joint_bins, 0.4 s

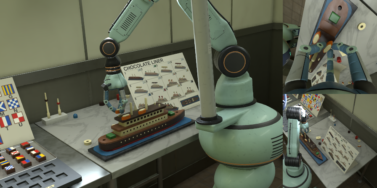R joints -48 24 112 -2 43 50, 279 335 974, -7 -1 -100, 100 0 -7, 13, tips 0 -19 147, 10 7 145, -9 7 144. Torso joints 304. Base. Camera -776 1048 1430, 75 -59 -30, -63 -77 -6

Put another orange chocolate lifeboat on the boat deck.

127 131 125 126 131 113 0 128 128 128 128 128 128 128 128 128 128 128 128 128
